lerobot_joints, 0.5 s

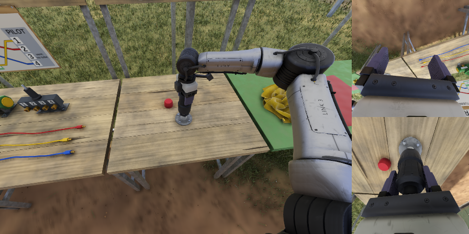R joints 111 57 -114 98 -80 82 142, 532 -358 164, 0 0 -100, -97 24 0, 54. L joints 3 124 13 107 127 -90 137, 380 441 385, 5 -2 -100, 90 43 4, 94. Torso joints 298. Base. Head -39 53. Camera 218 -47 589, 47 -38 -79, -63 -78 0
{"right_j1.pos": 111.2, "right_j2.pos": 56.7, "right_j3.pos": -114.5, "right_j4.pos": 97.9, "right_j5.pos": -79.5, "right_j6.pos": 82.1, "right_j7.pos": 142.0, "right_grip.pos": 58, "left_j1.pos": 2.6, "left_j2.pos": 124.1, "left_j3.pos": 12.8, "left_j4.pos": 107.4, "left_j5.pos": 127.2, "left_j6.pos": -89.7, "left_j7.pos": 136.8, "left_grip.pos": 100, "t1.pos": 297.8, "forward.pos": 0.0, "left.pos": 0.0, "turn_left.pos": 0.0, "pan.pos": -39.0, "tilt.pos": 52.6}

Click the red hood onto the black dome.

{"right_j1.pos": 111.2, "right_j2.pos": 56.7, "right_j3.pos": -114.5, "right_j4.pos": 97.9, "right_j5.pos": -79.5, "right_j6.pos": 82.1, "right_j7.pos": 142.5, "right_grip.pos": 83, "left_j1.pos": 2.6, "left_j2.pos": 124.1, "left_j3.pos": 12.8, "left_j4.pos": 107.4, "left_j5.pos": 127.2, "left_j6.pos": -89.7, "left_j7.pos": 136.8, "left_grip.pos": 100, "t1.pos": 297.8, "forward.pos": 0.0, "left.pos": 0.0, "turn_left.pos": 0.0, "pan.pos": -38.9, "tilt.pos": 52.6}
